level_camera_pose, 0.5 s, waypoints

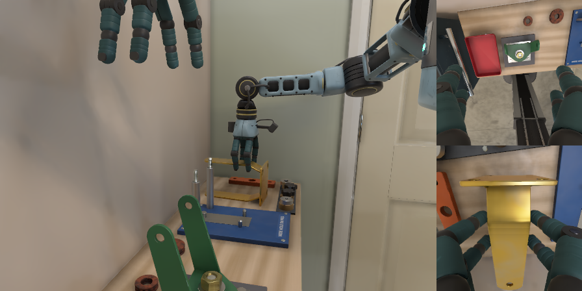R 81 240 909, 0 100 0, -34 0 -94, 47, tips 19 -32 131, 19 31 132, -19 30 132, -19 -31 131. L -69 -29 380, 0 100 0, 36 0 93, 112, tips 19 66 131, 19 -66 131, -19 -66 131, -19 66 131. Base. Camera 349, 0 20 98, 100 -1 0
R520560477500600500466500406047t500500500i500500500m500500500r500500500 L483493345500600500536500593112t500500500i500500500m500500500r500500500 B500500500

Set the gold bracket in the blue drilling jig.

R520560477500600500465500406026t500515497i500479495m500480495r500521495
